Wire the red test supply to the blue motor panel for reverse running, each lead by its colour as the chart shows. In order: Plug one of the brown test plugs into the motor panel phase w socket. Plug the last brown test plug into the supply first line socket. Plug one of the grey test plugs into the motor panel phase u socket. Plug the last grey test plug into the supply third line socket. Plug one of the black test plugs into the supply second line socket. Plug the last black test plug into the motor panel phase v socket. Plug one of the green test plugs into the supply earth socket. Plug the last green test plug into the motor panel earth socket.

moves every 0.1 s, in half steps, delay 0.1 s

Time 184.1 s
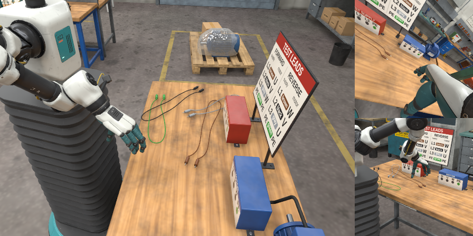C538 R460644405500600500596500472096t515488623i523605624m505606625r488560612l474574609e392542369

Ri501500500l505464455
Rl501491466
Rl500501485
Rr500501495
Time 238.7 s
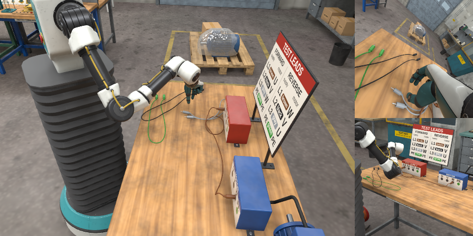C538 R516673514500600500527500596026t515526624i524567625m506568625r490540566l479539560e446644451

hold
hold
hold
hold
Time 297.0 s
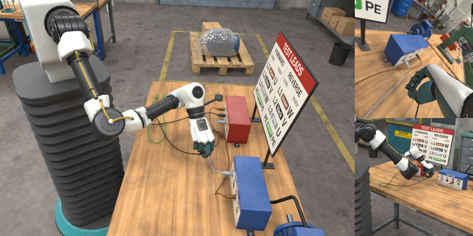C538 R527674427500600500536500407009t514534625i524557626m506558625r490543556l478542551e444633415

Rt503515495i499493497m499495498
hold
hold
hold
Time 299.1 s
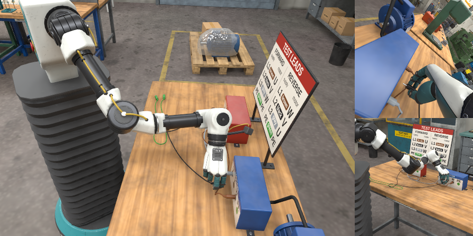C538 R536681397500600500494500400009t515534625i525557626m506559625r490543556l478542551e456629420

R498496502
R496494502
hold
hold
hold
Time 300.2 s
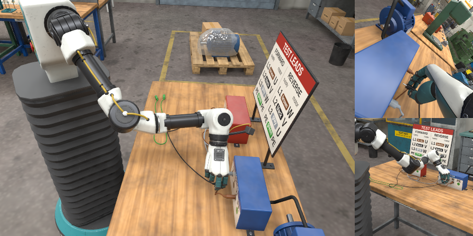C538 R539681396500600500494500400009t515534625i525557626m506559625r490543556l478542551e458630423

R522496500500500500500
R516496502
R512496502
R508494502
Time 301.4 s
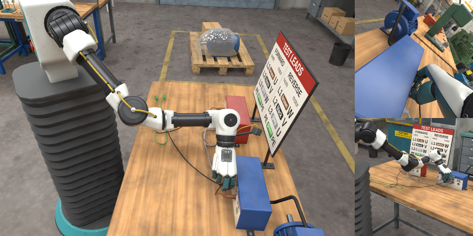C538 R544681396500600500494500400009t514534624i525557626m506559625r490543556l478542551e464629429

R512494504
hold
hold
R504496504
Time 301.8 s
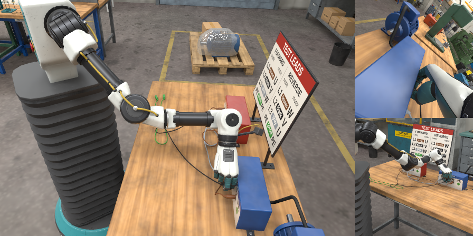C538 R545681396500600500494500400009t513534624i525557626m506559625r490543556l478542551e465629431

hold
Rt504514496i498492497
Rt503511497i498494498m500496499
R500496502t501504499i500498499m500499499
R496496500500500500500t500499500i501501500m500501500
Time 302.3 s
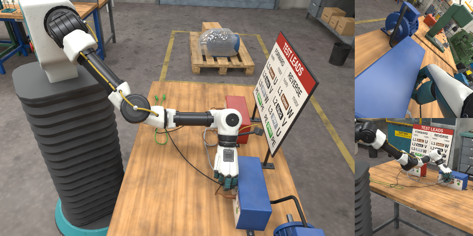C538 R545681396500600500494500400009t513534624i524558626m506559625r490543556l478542551e465629431

R490498500t500497500i501503500m500503500
R484500502
R480502504500502500500m500501500
R480502504
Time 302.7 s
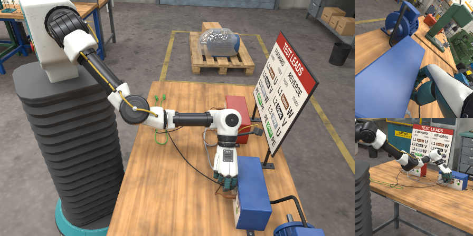C538 R544681396500600500494500400015t513531624i525560626m506562625r490543556l478542551e463630429

hold
R492498502t501501500i499501500r500498504l500498504
hold
Rr500499504
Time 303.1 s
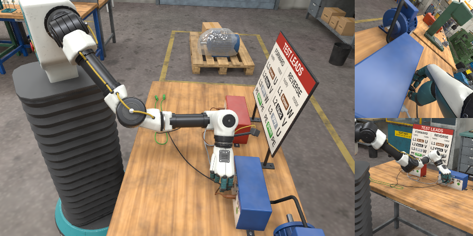C538 R542682396500600500493500400015t513531624i525561626m506561625r490542558l478540553e462630427

hold
Rr500500501
hold
R496496500
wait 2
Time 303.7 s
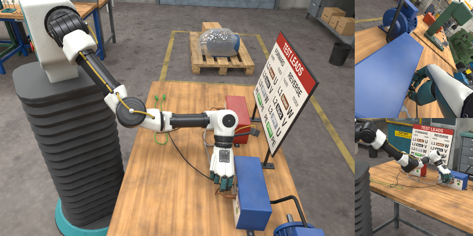C538 R542682396500600500493500400015t514531624i524562626m506561625r490541561l478540555e462630427

R498496500
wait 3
Rt501501500i500494500m501495500r500499505l501499505
hold
Ri499493500m500495500
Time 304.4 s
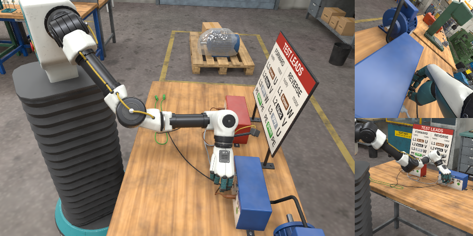C538 R542682396500600500493500400011t514531625i524558626m506558625r490540565l479539559e462630427

Ri499498499m500495500
Rm500495500r500500501
Rt501503500i500496499m500500499
Rt502511497i499493498m500498498r500500499l500501499
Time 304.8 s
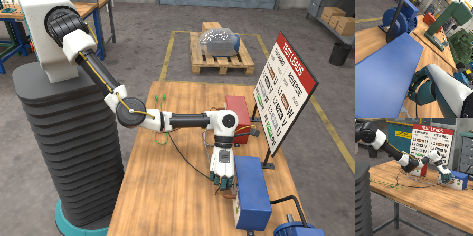C538 R542682396500600500493500400010t514530625i524557626m506554626r490540566l479539560e462630427

Rt502518495i498490497m499495497r500500497l501500497
Rt502521493i497488496m499492496l501500497
Rr500500497l501500497
R500494502500504500500t503520493i497487495r500500497l501500497
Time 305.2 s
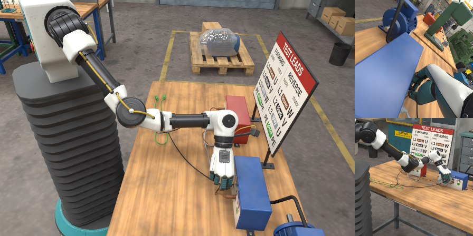C538 R542682396500600500493500400007t514533624i524556626m506554625r490540563l479539557e462630427

R506494504500508500500m500492496r500500497
R512494506500514498500r500500497l500500498
R518494508500514498500
R520494508500514498500r500501497l500501498
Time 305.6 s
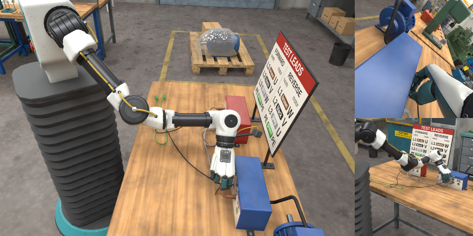C538 R543682396500600500486500401007t512533624i523555626m507554625r491540559l479539554e465629432

R522492508500512498500
R522492508500510498500
R522492508500508498500r499501499l500501499
R518494506
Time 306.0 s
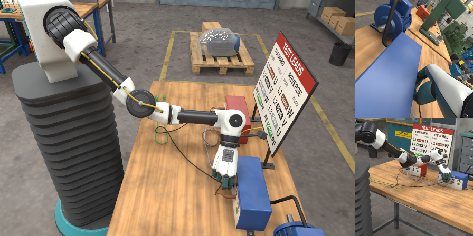C538 R544682396498600500478500402006t511534624i523555626m507555625r490541557l479540552e471626438

R518492506500502496500
Rr500501499l500501499
R516492506498500496500
R512492504498496496500
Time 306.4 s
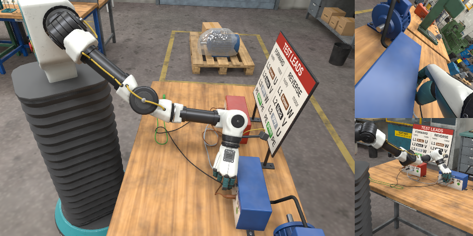C538 R545682396498600500477499403006t509534624i523555626m507555625r490542556l478542551e473625439

R506494504500490496500
R498494504500484496500
R494494504500482496500
R492496504500486498500
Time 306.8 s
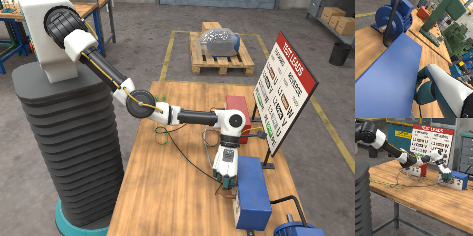C538 R544682396499600499484499401006t511534624i523556626m507555625r490542556l478542551e468628434

hold
hold
hold
R496494504t504517494i498489496m499493496l500500501
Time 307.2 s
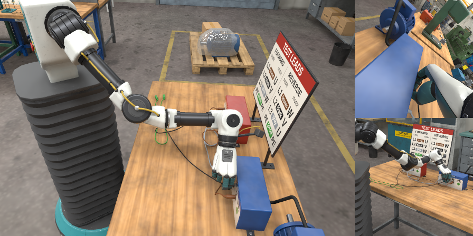C538 R544682396500600499487499401007t513534624i524556626m507554625r490542556l478542551e466629432

R494492504t503508497i500498498m499501498r500499504l501498502
R490482504t503497500i500508499m500510500r500498508l501498504
R484468504500498500500t502492500i501511500m500512500l501498507
R472446514500492498500t501491501i500509499m500510501
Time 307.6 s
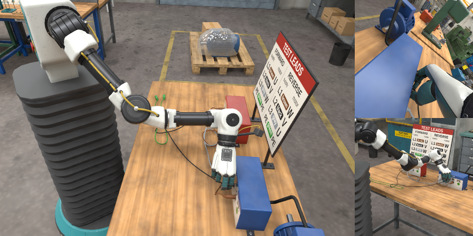C538 R543679397500600499487499401017t515531624i524564626m507563625r490540563l479539556e464629429

R458440532500484500500t500494501i499504500m500504501r500500502
R448454562500468500500t500498500r500500502l500500502
R442478590502456502500
R436496614502444502500t500501500
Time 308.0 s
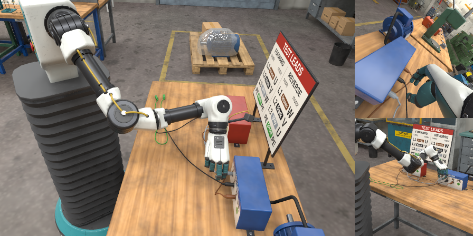C538 R535672406501600499505499400027t515526624i523568626m506567625r490540566l479539560e453627415

R435500626502438502500
R431502634500434502500
R431502638502434502500
R431504638502434502500
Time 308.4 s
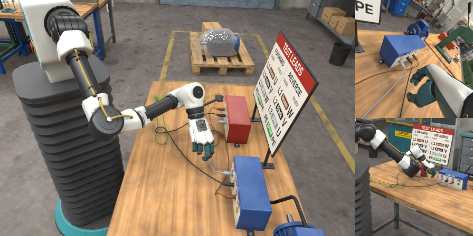C538 R522672430500600499543499410026t515526625i523568626m506567625r490540566l479539560e442632412

R431502636502432500500
R433502636500432500500
R433502636500434500500
R433502636500436500500
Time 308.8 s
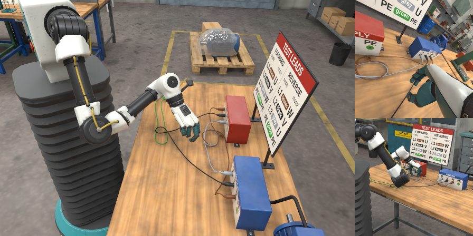C538 R510673454500600499577499436026t515527625i523568626m506567625r490540566l479539560e427649428

R431502636502434500500
R433502632502434500500
R446500608500446500500
R468500564500468500500
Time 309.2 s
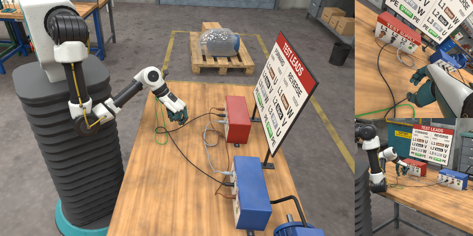C538 R498673478500600500596500471026t515527625i523568626m506567625r490540566l479539560e408659457

hold
hold
hold
hold
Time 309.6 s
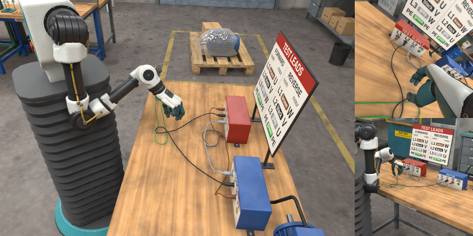C538 R497674481500600500597500477026t515527625i523568626m506567625r490540566l479539560e406660459

hold
hold
R500498506
R500498506
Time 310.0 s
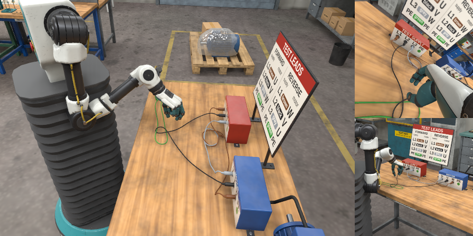C538 R496673481500600500597500476026t515527625i523568626m506567625r490540566l479539560e406660460

hold
R500498504
hold
hold
R498498504
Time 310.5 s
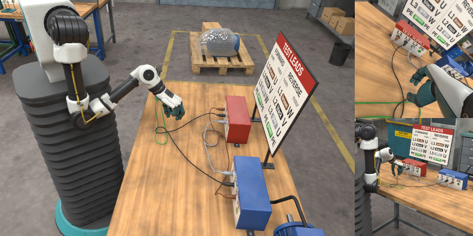C538 R496674481500600500597500476026t515527625i523568626m506567625r490540566l479539560e405660461

R498498504500498500500
hold
hold
hold
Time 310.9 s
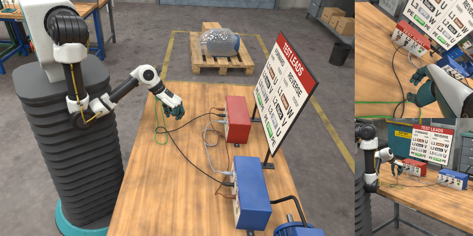C538 R496674482500600500597500477026t515527625i523568626m506567625r490540566l479539560e405660461

hold
hold
R500498500
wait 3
R486498490500496500500
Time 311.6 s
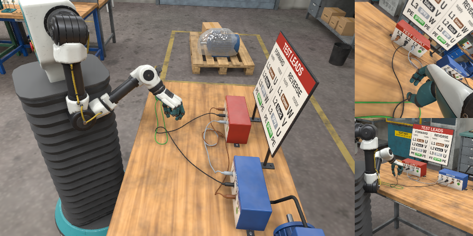C538 R496674481500600500597500477026t515527625i523568626m506567625r490540566l479539560e405660460

R470496476500488500500
R448498454500480500500
R436496444500474500500
R440496450500476502500
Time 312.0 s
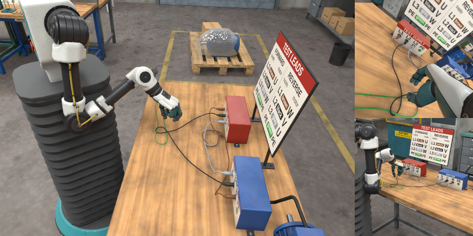C538 R490674476500600500599500485026t515527625i523568626m506567625r490540566l479539560e399656443

R456496466500482502500
R478498486
hold
hold
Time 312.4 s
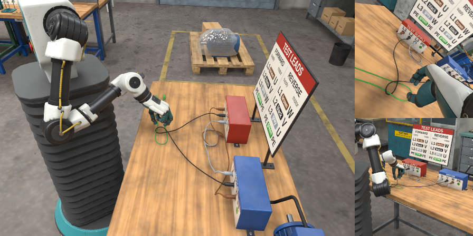C538 R483674469500600500600500496026t515527625i523568626m506567625r490540566l479539560e395649428

hold
hold
B501502501
B506509503
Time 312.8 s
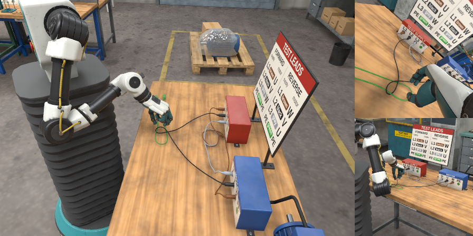C538 R483673469500600500600500495026t515527625i523568626m506567625r490540566l479539560e395649428

B513520505
B521531508
B527541511
B532548513
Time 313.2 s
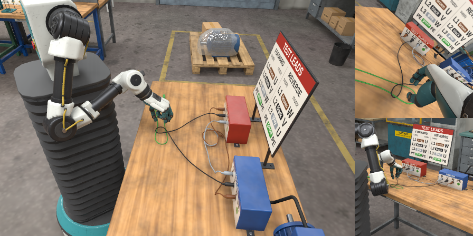C538 R484673481500600500600500497026t515527625i523568626m506567625r490540566l479539560e397651444

B535554515
B537557516
B537557516
B536555515
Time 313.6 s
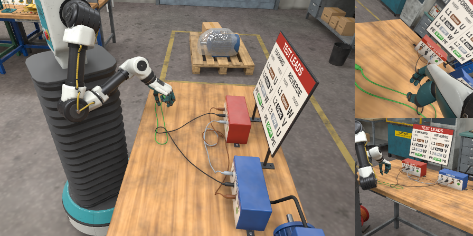C538 R485673513500600500600500501026t515527625i523568626m506567625r490540566l479539560e400650470

B533550514
B529545512
B524536510
B517526507
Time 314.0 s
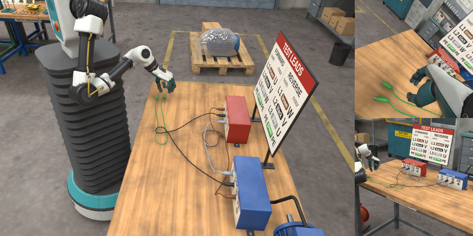C538 R486674541499600500600501505026t515527625i523568626m506567625r490540566l479539560e403649491

B510515504
hold
hold
hold
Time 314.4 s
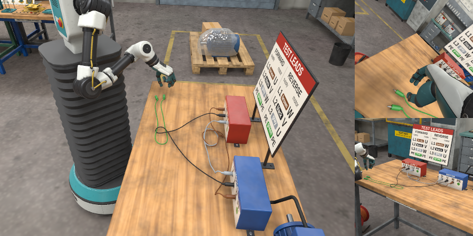C538 R485673548500600500600500506026t515527625i523568626m506567625r490540566l479539560e403649496

hold
hold
hold
hold
